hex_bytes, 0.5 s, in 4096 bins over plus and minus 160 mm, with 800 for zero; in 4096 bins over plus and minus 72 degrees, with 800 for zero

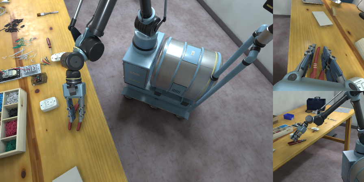R -237 693 194, 1 65 -76, -100 0 -2, 28. Camera 762, 5 90 43, 100 -6 0

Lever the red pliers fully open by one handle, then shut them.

9237AB3BC8028017FF4FC
